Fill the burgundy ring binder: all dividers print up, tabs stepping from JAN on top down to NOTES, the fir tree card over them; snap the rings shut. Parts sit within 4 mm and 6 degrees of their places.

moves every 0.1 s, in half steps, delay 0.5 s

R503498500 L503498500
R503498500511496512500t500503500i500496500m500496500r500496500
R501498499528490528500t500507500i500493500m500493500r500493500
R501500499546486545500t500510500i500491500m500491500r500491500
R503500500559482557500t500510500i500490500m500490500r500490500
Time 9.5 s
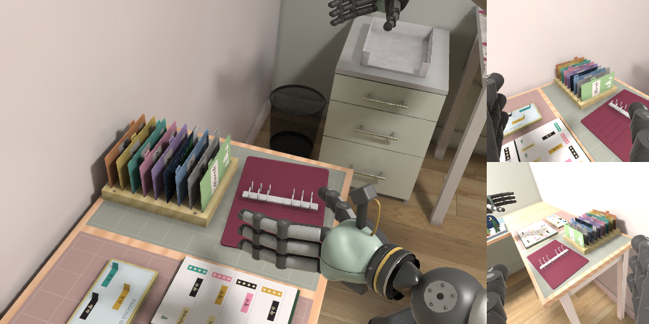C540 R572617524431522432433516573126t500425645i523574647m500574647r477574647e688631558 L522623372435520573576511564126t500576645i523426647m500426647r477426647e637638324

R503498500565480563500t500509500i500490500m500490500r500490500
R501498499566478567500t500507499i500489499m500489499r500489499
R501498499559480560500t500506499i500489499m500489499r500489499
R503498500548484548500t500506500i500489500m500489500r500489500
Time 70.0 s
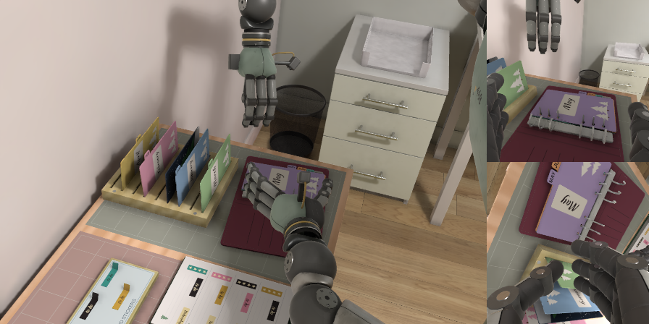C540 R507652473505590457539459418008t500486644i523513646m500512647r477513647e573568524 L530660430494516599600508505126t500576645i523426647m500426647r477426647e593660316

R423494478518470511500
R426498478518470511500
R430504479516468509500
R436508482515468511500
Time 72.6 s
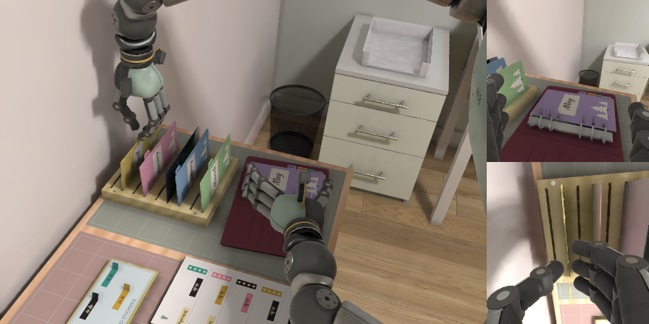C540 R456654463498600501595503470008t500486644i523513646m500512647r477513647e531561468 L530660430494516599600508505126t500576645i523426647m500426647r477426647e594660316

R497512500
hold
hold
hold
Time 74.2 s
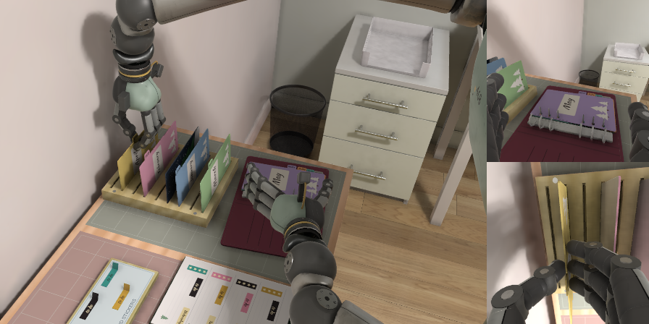C540 R454662463498600501595503470000t500489645i523507647m500506647r477506647e529569465 L530660430494516599600508505126t500576645i523426647m500426647r477426647e594659316

R504482502r500492496
R503462500i500494497
R504434499
R504408499
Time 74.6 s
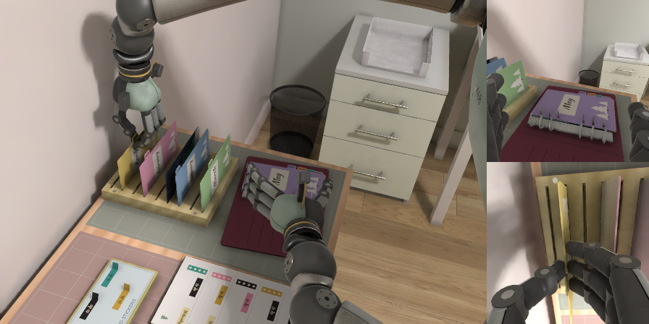C540 R454662463498600501595503470000t500491644i523506645m500506647r477506646e529569465 L530660430494516599600508505126t500576645i523426647m500426647r477426647e594659316

R504400499
R504406499
R506446500
R504482499
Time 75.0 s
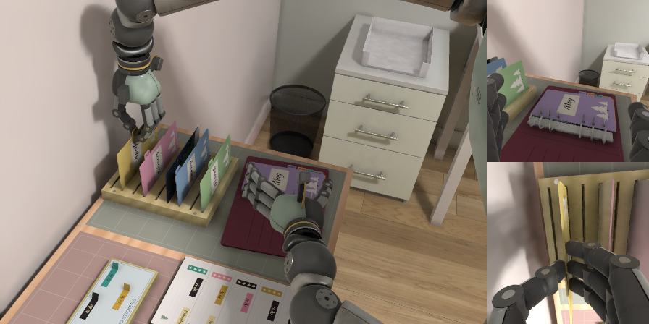C540 R454651463497600501595503470000t500491644i523506646m500506646r477505646e530563466 L530660430494516599600508505126t500576645i523426647m500426647r477426647e594659316

hold
R503500500
hold
R507496499499502499500
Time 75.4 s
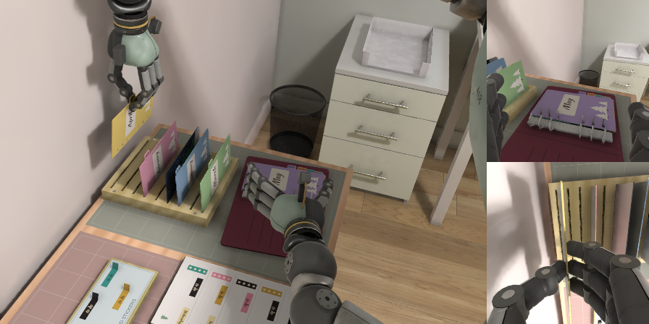C540 R454636463497600501595503470000t500492644i523506646m500506646r477505646e531554465 L530660430494516599600508505126t500576645i523426647m500426647r477426647e594659316

R514486498493508495500
R521476500488514492500i500493497r500493497e504488504
R533468500482518489500e512472519
R544466501478522488500e514474530
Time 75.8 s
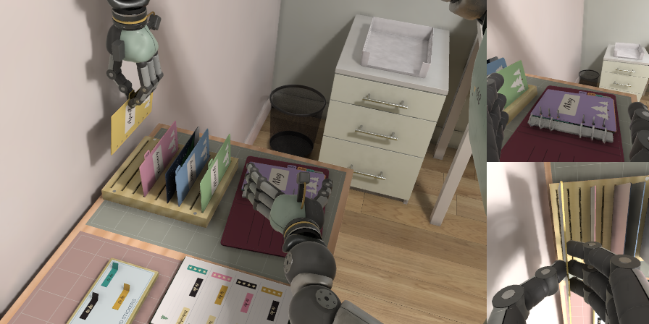C540 R454636463498600501595502470000t500492644i523506646m500506646r477505646e531554464 L530660430494516599600508505126t500576645i523426647m500426647r477426647e594659316

R551470503477524486500e519478545
R555478504477524486500e525480561
R562484506477524486500e533484575
R566490508475524485500e540494583
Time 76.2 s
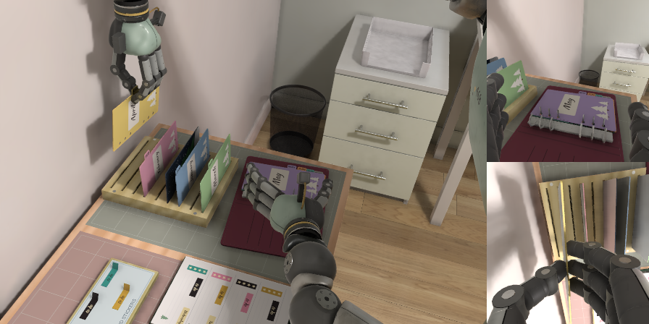C540 R458631462503600493592495462000t500492644i523506646m500506646r477505646e533550466 L529660430494516599600508505126t500576645i523426647m500426647r477426647e594659316

R569496508475524485500
R573502510475524485500e553512592
R576508510477524486500e560520594
R579512510477524486500e566530591
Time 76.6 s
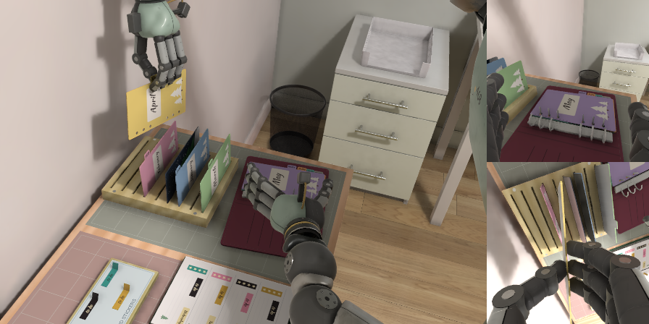C540 R471626463510595472581475446000t500492644i523506646m500506646r477505646e539545481 L530660430494516599600508505126t500576645i523426647m500426647r477426647e594659316

R579518510477524486500e568548587
R580522511475524485500e574554582
R577528511475524485500
R577532511475524485500
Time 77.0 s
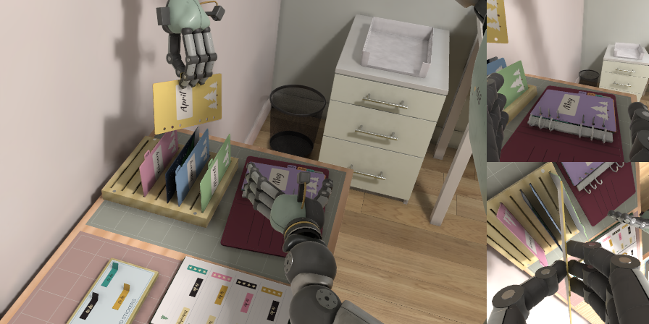C540 R485627465513588455568459439000t500492644i523506646m500506646r477505646e552547502 L530660430494516599600508505126t500576645i523426647m500426647r477426647e594659316

R573534510475524487500
R573538510475524487500
R570542509477524486500
R563546508477524486500
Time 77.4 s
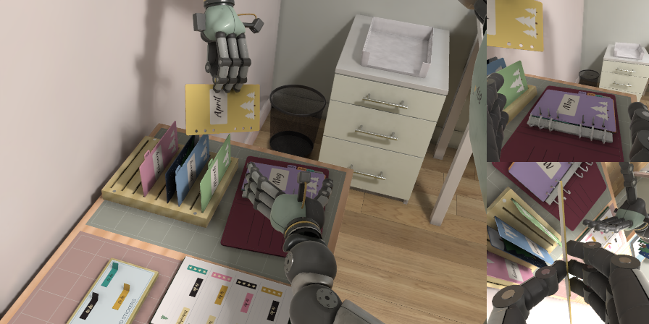C540 R504633467512576436548439437000t500492644i523506646m500506646r477505646e569558520 L530660430494516599600508505126t500576645i523426647m500426647r477426647e593660316

R559550506477524486500
R554550506477524486500
R548552505477524486500
R542556502477524486500
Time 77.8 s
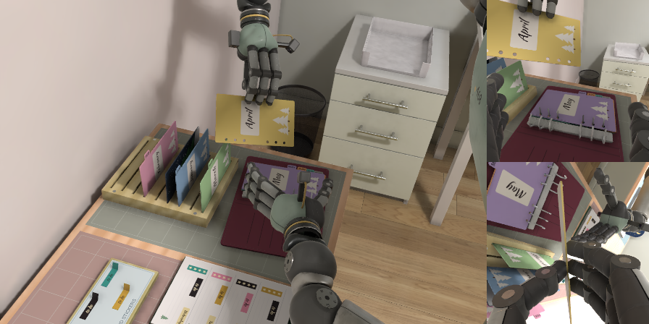C540 R518640469506563423532426442000t500492644i523506646m500506646r477505646e588570531 L530660430494516599600508505126t500576645i523426647m500426647r477426647e593660316

R534558499477524486500
R526558499478524488500
R517550498482520489500
R511538498485516492500
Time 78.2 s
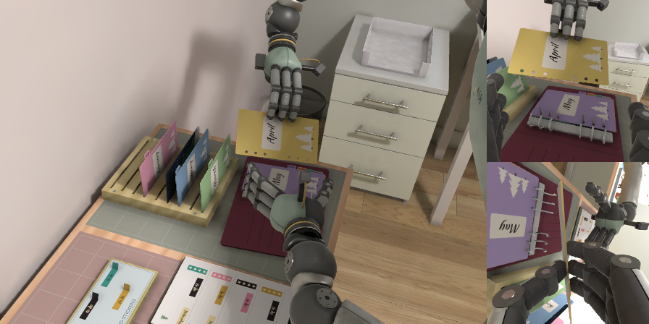C540 R529651470497548412514413452000t500492644i523506646m500506646r477505646e603579534 L530660430494516599600508505126t500576645i523426647m500426647r477426647e593660316

R506520497490510495500i500492497r500494498
R503506497
hold
hold
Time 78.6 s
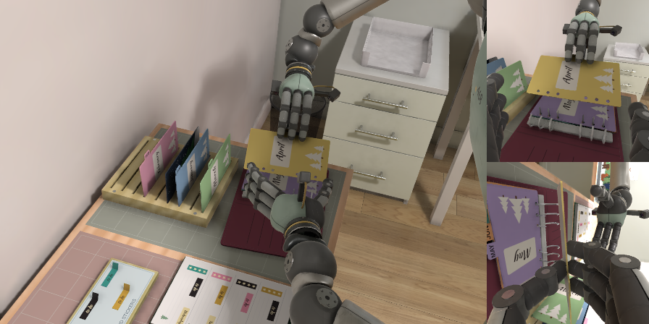C540 R535664470485533407496406467000t500492644i523506646m500506646r477505646e609585534 L530660430494516599600508505126t500576645i523426647m500426647r477426647e593660316

hold
hold
hold
R500498497
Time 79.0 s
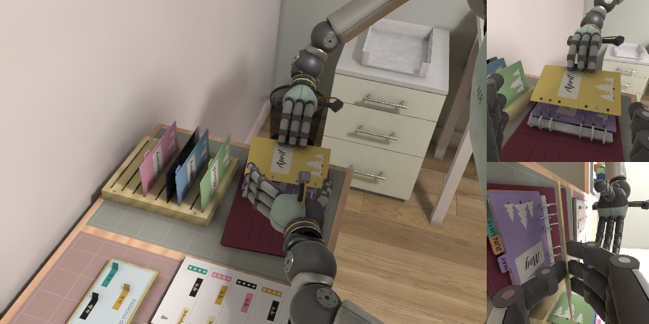C540 R535666470482530406494405470000t500492644i523505646m500506646r477506646e610587534 L530660430494516599600508505126t500576645i523426647m500426647r477426647e593660316

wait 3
R502504496
R500512494501500499500
R499514493503502497500
R500516494r500492497
R502516496
R500516497
R501514499
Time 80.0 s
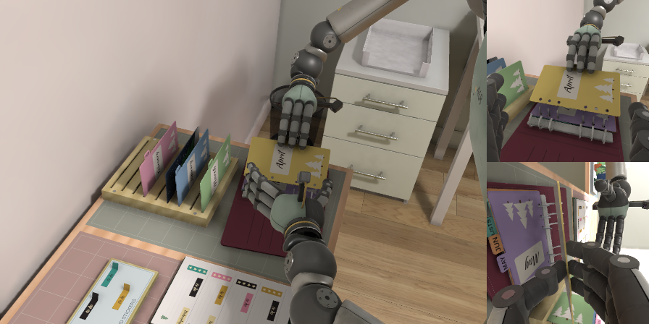C540 R535668470483531406494405470000t500492644i523505646m500506646r477506647e609587534 L530660430494516599600508505126t500576645i523426647m500426647r477426647e593660316

R501512499
R501508499
hold
R501498499
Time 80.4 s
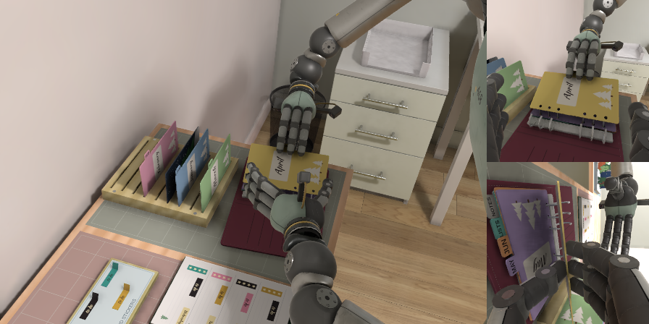C540 R535671469482532407493405469000t500491644i523505646m500506646r477506647e607589533 L530660430494516599600508505126t500576645i523426647m500426647r477426647e593660316

hold
Rt500509495i500495497m500494497r500494497
Rt500503499i500498499m500498499r500498499
Rt500499500i500501500m500501500r500501500
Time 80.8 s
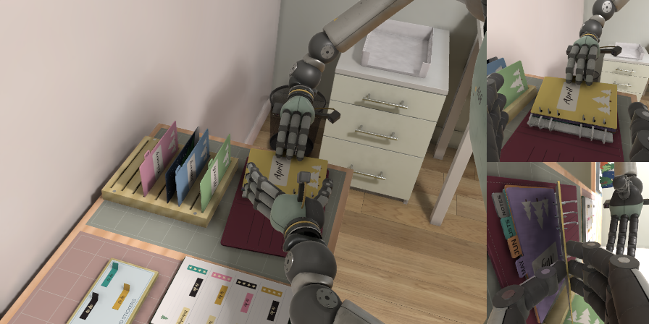C540 R535674469482532407492405469000t500491644i523505646m500506646r477506647e606590533 L530660430494516599600508505126t500576645i523426647m500426647r477426647e593660316

hold
Rt500499500i500501500m500501500r500501500
Ri500501500m500501500r500501500
Rt500497500i500503500m500503500r500503500
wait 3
R503498497501500499500
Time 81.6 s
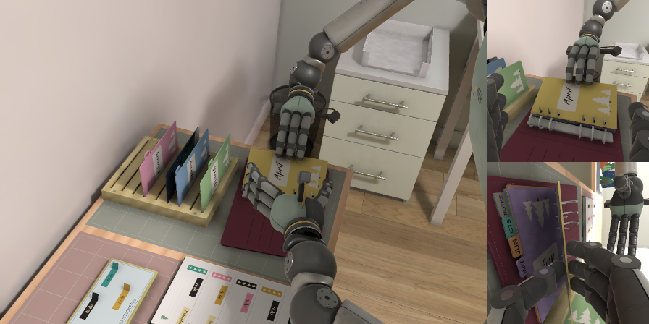C540 R535674469482532407492405469000t500489644i523507646m500507647r477507647e606590533 L530660430494516599600508505126t500576645i523426647m500426647r477426647e593660316

R501502499510500499500
R501506499517498498500
R502510496527498497500
R500514497534498496500
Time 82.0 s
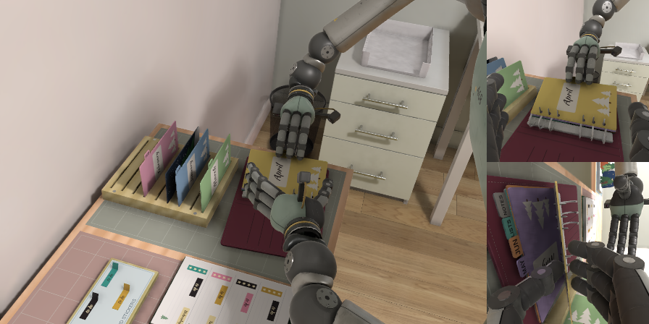C540 R535674469482532407492405469006t500487644i523510646m500510647r477510647e606590533 L530660430494516599600508505126t500576645i523426647m500426647r477426647e593660316

R501512501536498495500
R504510510533500495500
R505504520529500496500
R507498526526500496500
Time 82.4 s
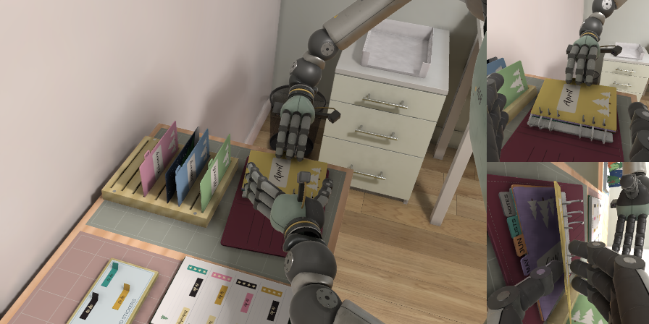C540 R535675469483540410491408461006t500486644i523510646m500510647r477510647e607588533 L530660430494516599600508505126t500576645i523426647m500426647r477426647e593660316

R503490521526496496500e496478501
R495482515528490499500
R484474506525480504500i500501500m500502500r500502500
R479470500519472507500
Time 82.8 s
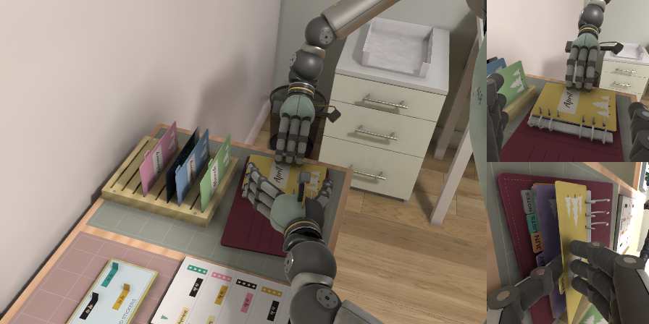C540 R535679471486562423488422439006t500486644i523510646m500510647r477510647e608584534 L530660430494516599600508505126t500576645i523426647m500426647r477426647e593660316

R472466493518466508500i500502501
R470466487516466509500
R467462481516466509500
R469462477516466509500
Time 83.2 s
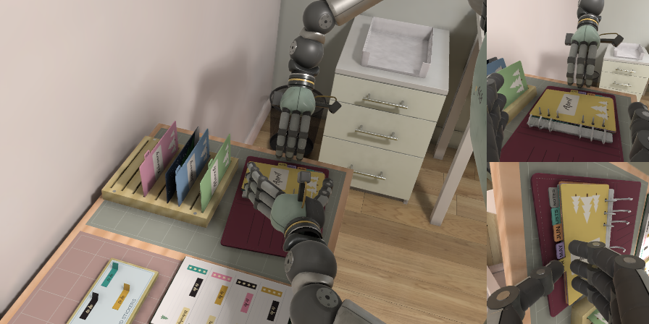C540 R535676476490576436491435424006t500486644i523510646m500510647r477510647e606580534 L530660430494516599600508505126t500576645i523426647m500426647r477426647e593659316

R467462473516466509500
R466462468516466509500
R465464467516466509500
R464466466516466509500
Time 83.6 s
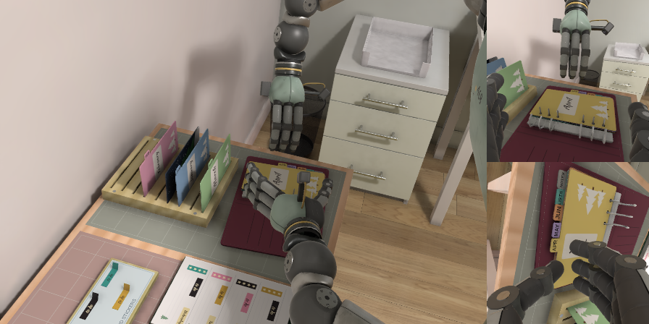C540 R529670475499584445515446417008t500486644i523512647m500512647r477512647e594577532 L530660430494516599600508505126t500576645i523426647m500426647r477426647e593659316

R465468464516468509500
R467468463516468509500e434466460
R465472461516466509500e434464457
R467476463516466509500
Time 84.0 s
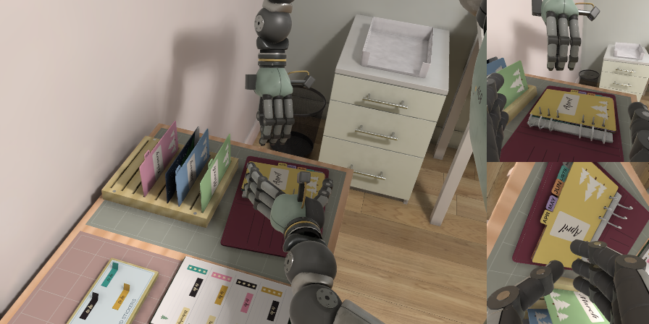C540 R520661469506591458543460419008t500487644i523512647m500512647r477512647e581573528 L530660430494516599600508505126t500576645i523426647m500426647r477426647e593659316

R467480463515466508500e442468453
R465484464515468508500e443458446
R466490466515468511500e449460444
R469496469515466511500
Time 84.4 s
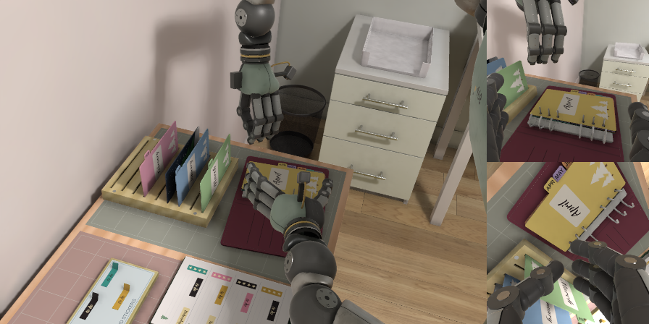C540 R513655463508595470563472427008t500487644i523512647m500512647r477512647e566566520 L530660430494516599600508505126t500576645i523426647m500426647r477426647e594660316

R469502474516466509500
R471506477516468509500
R478508485514474509500
R485506489510482508500
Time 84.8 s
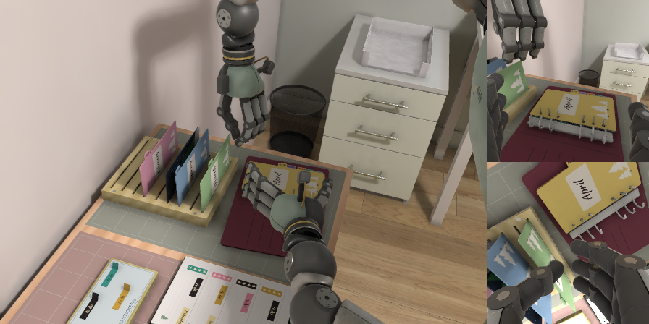C540 R504652455507599485583486446008t500487644i523512647m500512647r477512647e554557508 L530661430494516599600508505126t500576645i523426647m500426647r477426647e594659316

R495504494504490504500
R500500497
hold
hold
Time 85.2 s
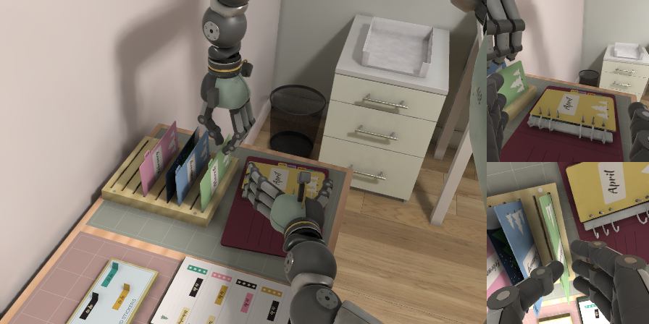C540 R498653451503600497593496464008t500487644i523512647m500512647r477512647e546555498 L530660430494516599600508505126t500576645i523426647m500426647r477426647e594659316

R499510501
R497522503
R499526501
R501524499
